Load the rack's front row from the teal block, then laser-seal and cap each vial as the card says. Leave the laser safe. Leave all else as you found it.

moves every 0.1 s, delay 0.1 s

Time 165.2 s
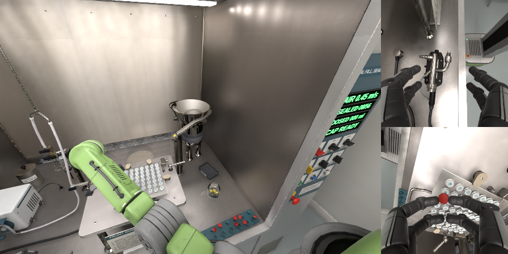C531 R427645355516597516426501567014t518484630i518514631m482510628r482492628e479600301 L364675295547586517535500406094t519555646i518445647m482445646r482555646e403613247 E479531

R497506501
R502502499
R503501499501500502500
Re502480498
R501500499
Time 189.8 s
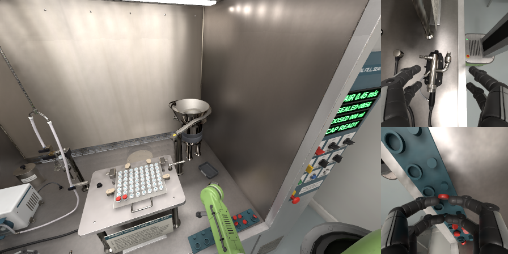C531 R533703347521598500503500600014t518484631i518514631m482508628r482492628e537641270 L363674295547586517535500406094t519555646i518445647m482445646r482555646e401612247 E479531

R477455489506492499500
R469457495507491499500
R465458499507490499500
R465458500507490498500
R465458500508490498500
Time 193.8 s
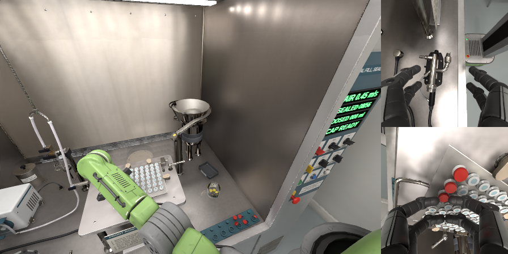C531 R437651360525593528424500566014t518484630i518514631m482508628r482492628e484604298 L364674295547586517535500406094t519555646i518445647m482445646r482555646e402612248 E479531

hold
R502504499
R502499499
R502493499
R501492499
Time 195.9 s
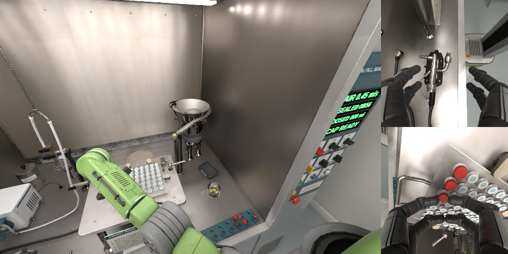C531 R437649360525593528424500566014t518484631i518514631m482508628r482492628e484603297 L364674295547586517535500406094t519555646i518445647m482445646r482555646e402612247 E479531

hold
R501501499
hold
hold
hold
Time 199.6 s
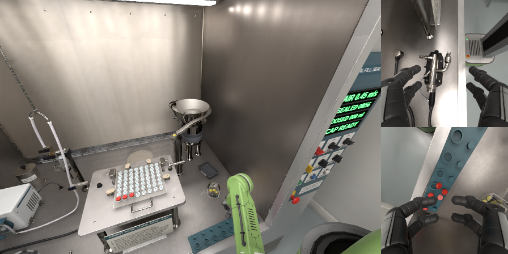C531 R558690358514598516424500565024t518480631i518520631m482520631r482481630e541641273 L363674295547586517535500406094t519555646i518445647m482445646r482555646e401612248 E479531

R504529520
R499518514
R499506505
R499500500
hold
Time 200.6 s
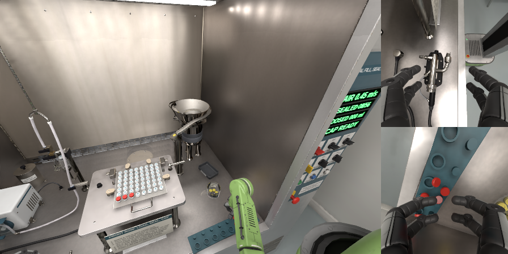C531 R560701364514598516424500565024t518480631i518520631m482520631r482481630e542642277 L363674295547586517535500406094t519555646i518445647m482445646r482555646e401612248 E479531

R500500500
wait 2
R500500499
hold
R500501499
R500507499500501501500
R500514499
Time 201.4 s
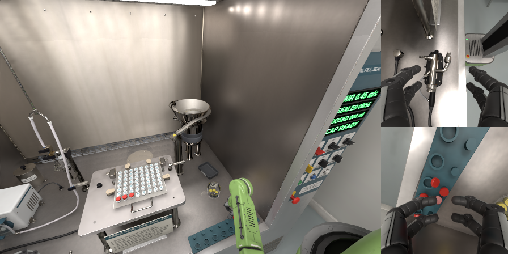C531 R560702364514598516424500565024t518480631i518520631m482520631r482481630e542643277 L363674295547586517535500406094t519555646i518445647m482445646r482555646e401612248 E479531

R500513499
R501507499
hold
hold
hold
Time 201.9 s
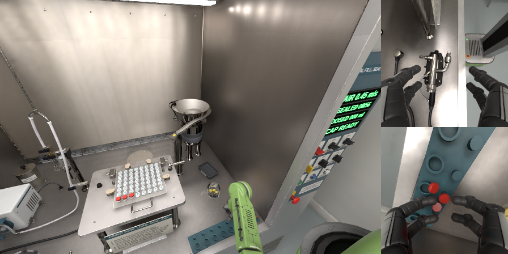C531 R559706364513598515425500566024t518480631i518520631m482520631r482481630e542643277 L363674295547586517535500406094t519555646i518445647m482445646r482555646e401612248 E479531

Rt500505500i500495500m500495500r500505501
hold
Rt500505500i500495500m500495500r500505500
Rt500503500i500495500m500494500r500505500
Rt500498499i500499499m500499499r500501499
Rt500500498i500496498m500497498r500503498
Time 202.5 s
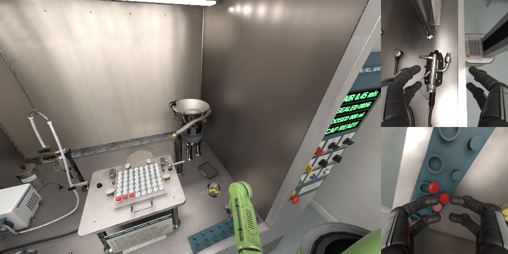C531 R560706364513598516425500566015t518485631i518516631m482514631r482487631e542643277 L363674295547586517535500406094t519555646i518445647m482445646r482555646e401612248 E479531

Rt500502498i500495497m500497497r500504497
Rt500504499i500494498m500495498r500505498
hold
hold
R500498500
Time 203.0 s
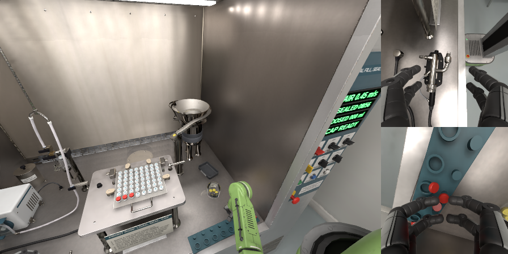C531 R560706364513598516425500566014t518484631i518514631m482509628r482492628e542643277 L363674295547586517535500406094t519555646i518445647m482445646r482555646e401612248 E479531

R500495500i500494497
R497483499
R490467497501500500500
R480459495502500501500
R471460494502500501500
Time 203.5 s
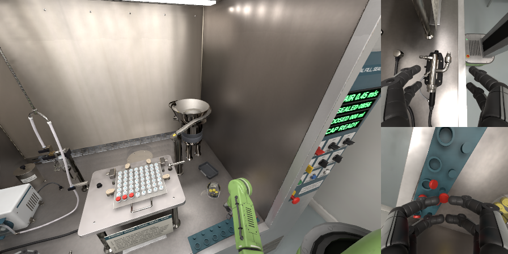C531 R556696363514598517425499566014t518484631i518514631m482508628r482492628e541641275 L363674295547586517535500406094t519555646i518445647m482445646r482555646e401612247 E479531

R465463493502500501500
R463465493502500502500
R463466493502500502500
R463465493502500502500
R463464493502500502500
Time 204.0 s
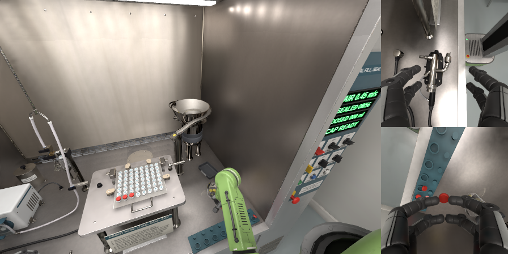C531 R537676360512597522425494566014t518484631i518514631m482508628r482492628e538635272 L363674295547586517535500406094t519555646i518445647m482445646r482555646e401612248 E479531

R463464493503500501500
R462465493503500501500
R462465493502500502500
R461467494501500502500
R459470495501500501500
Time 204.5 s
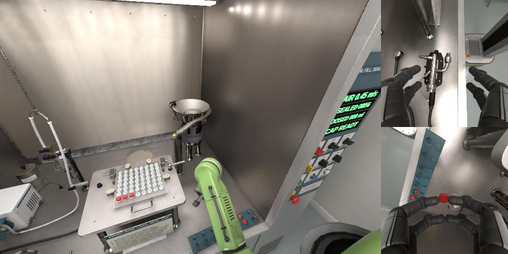C531 R516657357510596527425489565014t518484631i518514631m482508628r482492628e533626274 L363674295547586517535500406094t519555646i518445647m482445646r482555646e402612248 E479531

R457472496
R455476498
R454479500
R452483501499500501500
R451487502498500500500
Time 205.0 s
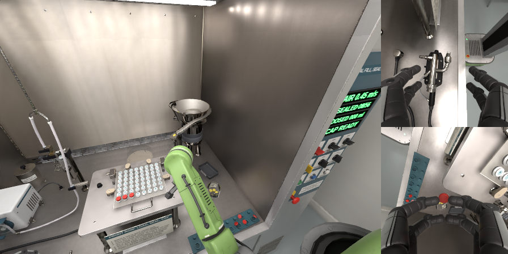C531 R491644357510596528425489565014t518484631i518514631m482508628r482492628e522615282 L363674295547586517535500406094t519555646i518445647m482445646r482555646e402612248 E479531

R451491503497499500500
R450494504496499500500
R450497506496500500500
R450499507496500500500
R450500506497500500500
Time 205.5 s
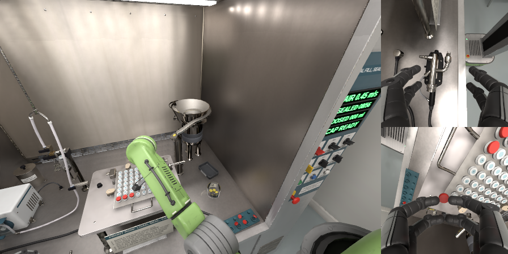C531 R465640359512597521425495566014t518484631i518514631m482508628r482492628e508605292 L363674295547586517535500406094t519555646i518445647m482445646r482555646e402612248 E479531

R456504505497499500500
R465513504498499500500
R478515503499500501500
R492510501
Rt500504497i500495498
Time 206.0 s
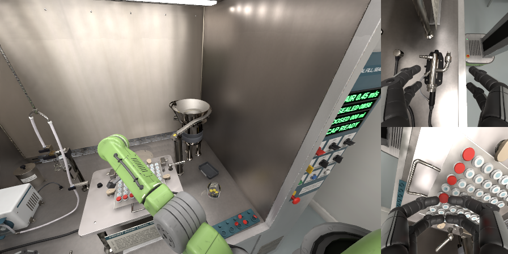C531 R444645361514598515425501566014t518484631i518514631m482508628r482492628e492597301 L364674295547586517535500406094t519555646i518445647m482445646r482555646e403612247 E479531

hold
hold
hold
R501500500
hold
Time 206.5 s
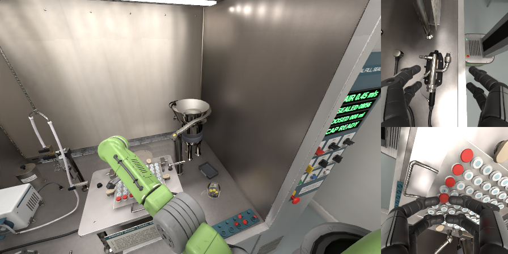C531 R443646361513598516425500566014t518485630i518515631m482508628r482492628e492598301 L364674295547586517535500406094t519555646i518445647m482445646r482555646e402612247 E479531

hold
hold
hold
R503499499
R503499499
hold
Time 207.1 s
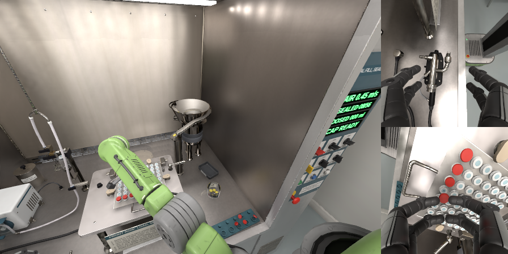C531 R444646362513598516425499566014t518485630i518515631m482508628r482492628e493598301 L364674295547586517535500406094t519555646i518445647m482445646r482555646e402612247 E479531

hold
R501509498
R501517498
R501514499
R501506500
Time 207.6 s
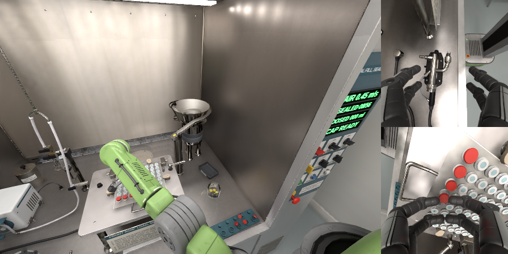C531 R444651361513598516425500566014t518485630i518515631m482508628r482492628e493601300 L364674295547586517535500406094t519555646i518445647m482445646r482555646e402612247 E479531

R502503499
R502504499
R502505499
R502506499
R502506499
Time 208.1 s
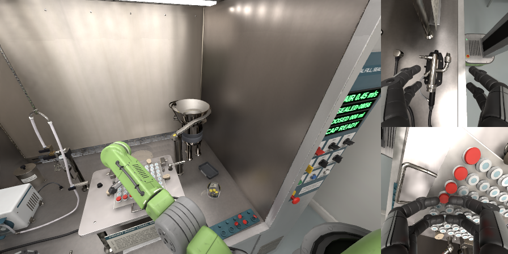C531 R443652362513598516425499566014t518485630i518515630m482508628r482492628e493602301 L364674295547586517535500406094t519555646i518445647m482445646r482555646e402612248 E479531

R502504499
R502498499
R502493499
R502492499
hold
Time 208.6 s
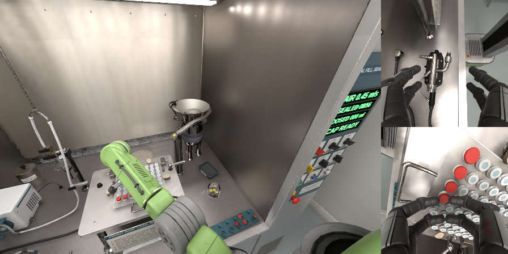C531 R444650361513598516425499566014t518485630i518515631m482508628r482492628e493600300 L364674295547586517535500406094t519555646i518445647m482445646r482555646e402612247 E479531

hold
Rt500503499i500494497
hold
hold
hold
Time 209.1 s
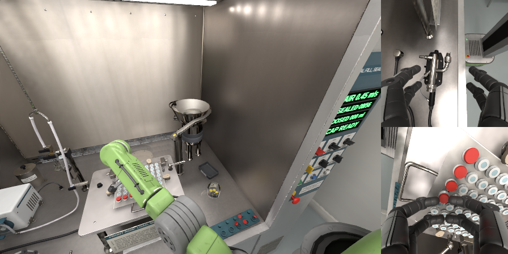C531 R444650361513598516425499566014t518485631i518514631m482508628r482492628e493600300 L364674295547586517535500406094t519555646i518445647m482445646r482555646e402612247 E479531

R501502499
R501505499
hold
hold
R502500499
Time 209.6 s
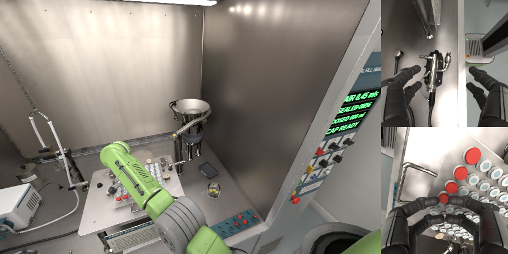C531 R444652361513598516425500566014t518484631i518514631m482508628r482492628e493601300 L364674295547586517535500406094t519555646i518445647m482445646r482555646e402612247 E479531

hold
Rt500503499i500496498
Rt500501499i500498499
R501501499t500499500i500501500m500501500r500499500
R501500499t500498500m500502500r500498500
R502499499t500497500i500503500m500503500r500497500
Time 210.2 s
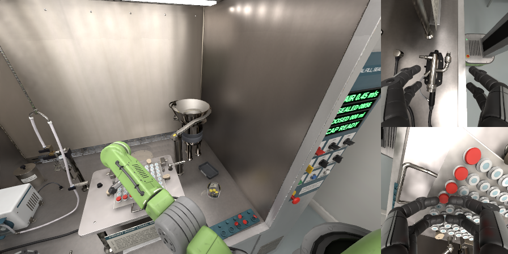C531 R444652361513598516425500566015t518484630i518515631m482509628r482491628e493601300 L364674295547586517535500406094t519555646i518445647m482445646r482555646e402612247 E479531

R502496500t500497500i500503500m500503500r500497500
R504492499t500495500i500506500m500508501r500492501
R517484498t500498500i500504500m500508502r500492502
R532478496i500502500m500507502r500492502
R546483495500499500500
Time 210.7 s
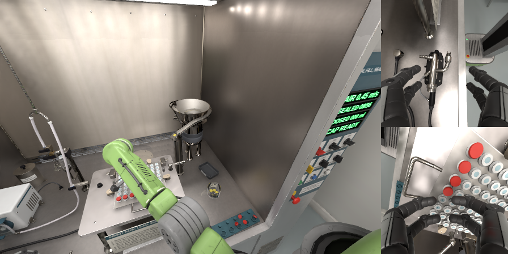C531 R448647361513598516425499566025t518479631i518520631m482517629r482484629e495600299 L364674295547586517535500406094t519555646i518445647m482445646r482555646e403612247 E479531

R555493494m500502501
R557499494e533514486
R557500494499500499500
R557501494
R556500495
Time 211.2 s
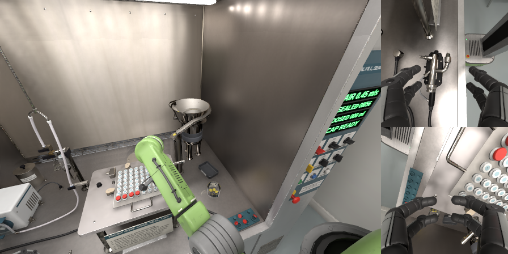C531 R479643357512598517424498565024t518480631i518520631m482519631r482480630e516606289 L363673295547586517535500406094t519555646i518445647m482445646r482555646e402612247 E479531

R556503495499499498500
R557506495
R557510496499500499500
R556514497
R554518498
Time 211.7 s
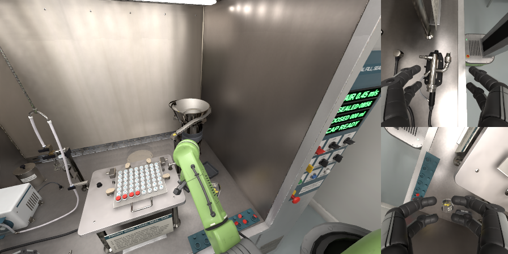C531 R509647355512598516423499564024t518480631i518520631m482519631r482480630e530618281 L363673295547586517535500406094t519555646i518445647m482445646r482555646e402612248 E479531

R553521499500499499500
R551526500
R548529501
R546532502
R544534502500499499500
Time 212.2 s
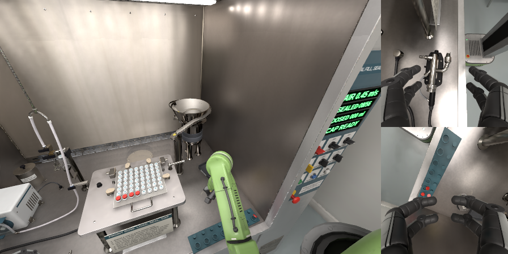C531 R536662356512598516423499563024t518480631i518520631m482519631r482480630e537630275 L363673295547586517535500406094t519555646i518445647m482445646r482555646e401612248 E479531

R543535503
R542536504
R541537503
R541537503
R541537503501499500500
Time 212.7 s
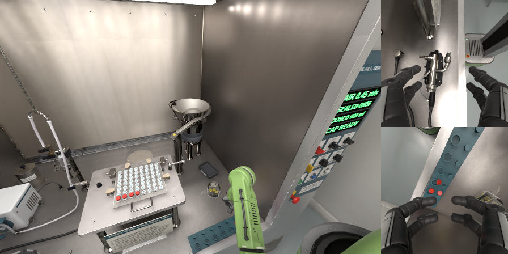C531 R558682358512598516422500563024t518480631i518520631m482519631r482480630e542640274 L363673295547586517535500406094t519555646i518445647m482445646r482555646e401612248 E479531

R538537503
R528539502
R517537501
R508524500
R503509500
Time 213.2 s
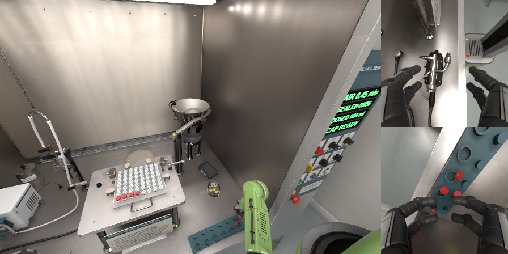C531 R571701359512598516421499562024t518480631i518520631m482519631r482480630e544645274 L363673295547586517535500406094t519555646i518445647m482445646r482555646e401612247 E479531

hold
R500500499500500499500
hold
R500500500
hold
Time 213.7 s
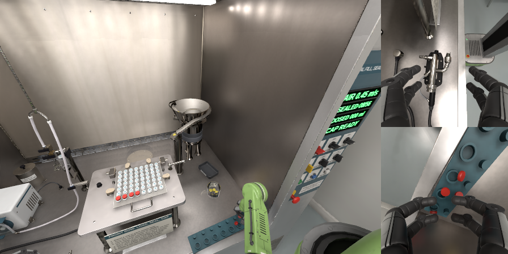C531 R571701359513598516421500562024t518480631i518520631m482519631r482480630e544645274 L363673295547586517535500406094t519555646i518445647m482445646r482555646e401612248 E479531

hold
hold
hold
R500500499
R499500499
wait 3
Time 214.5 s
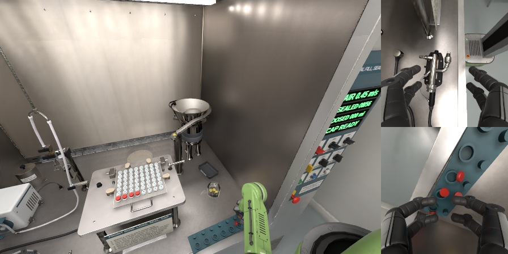C531 R571701359513598516422500562024t518480631i518520631m482519631r482480630e544646274 L363673295547586517535500406094t519555646i518445647m482445646r482555646e401612248 E479531

R500508500
R500515500
R501512500
R501506500
R501502500
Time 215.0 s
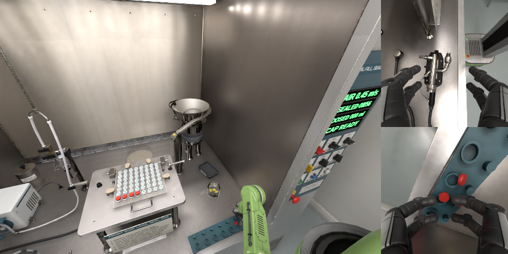C531 R571706359513598516421500562024t518480631i518520631m482519631r482480630e544646274 L363673295547586517535500406094t519555646i518445647m482445646r482555646e401612248 E479531

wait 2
Rt500504500i500497500m500497500r500502500
Rt500506500i500495500m500495500r500504500
Ri500495500r500504500
Rt500504500i500495500m500495500r500504500
Ri500495500m500495500r500504500
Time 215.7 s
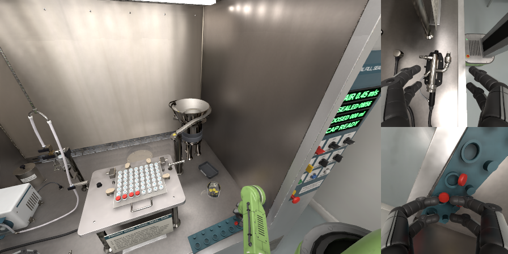C531 R571706359513598516422500562015t518485631i518516631m482515631r482484630e544647274 L363673295547586517535500406094t519555646i518445647m482445646r482555646e401612248 E479531

Rt500498500i500499500r500504500
Rt500500499i500498499m500499499r500501500
R501501499t500502498i500495497m500497498r500503498
R501500499t500504498i500493497m500496497r500504498
R500496499m500496498
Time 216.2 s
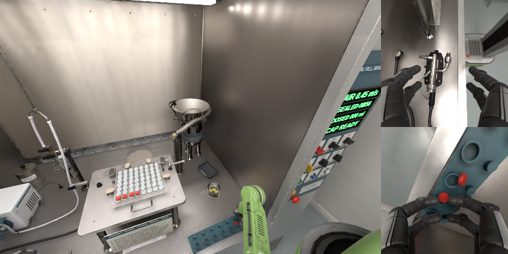C531 R571706359513598516422500562014t518484631i518514631m482511629r482488629e544647274 L363673295547586517535500406094t519555646i518445647m482445646r482555646e401612248 E479531

R499490499
R493474499502500501500
R485460498503500501500
R473457495504500501500
R465461494505500502500
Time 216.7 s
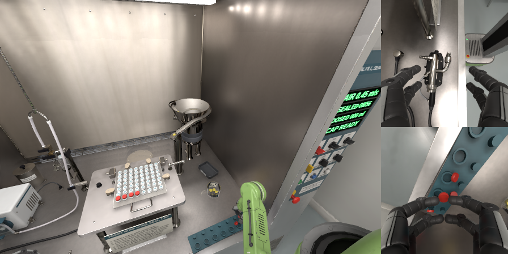C531 R566694359512597520422497562014t518484631i518514631m482507628r482491628e542644271 L363673295547586517535500406094t519555646i518445647m482445646r482555646e401612247 E479531

R462463493505500503500
R461463494505500503500
R461464494505501503500
R461464494506501503500
R461464494506500503500e497494496 Le500499500
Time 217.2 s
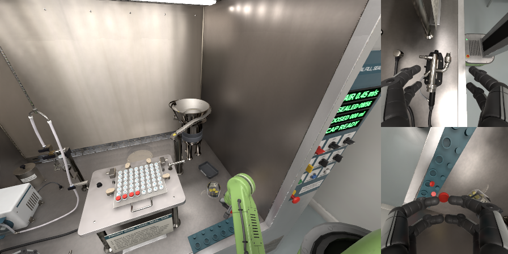C531 R544673356509595530423488562014t518484631i518514631m482507628r482491628e539639264 L363673295547586517535500406094t519555646i518445647m482445646r482555646e401612248 E479531

R461464494505500503500
R461464494505500503500
R460465495505500503500
R458467496504501502500
R456470498502501502500
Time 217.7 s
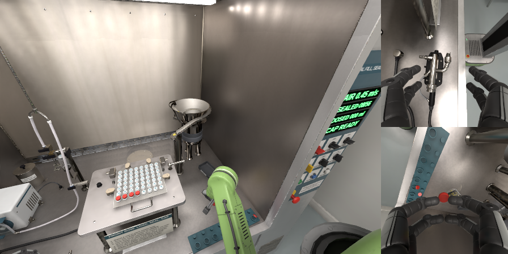C531 R522654354506592540424478561014t518484631i518514631m482507628r482491628e537634265 L363673295547586517535500406094t519555646i518445647m482445646r482555646e401611248 E479531

R453474500
R451477502499500501500
R450482504498500500500
R450486505496500499500e472480527
R449490507495500499500e468480530
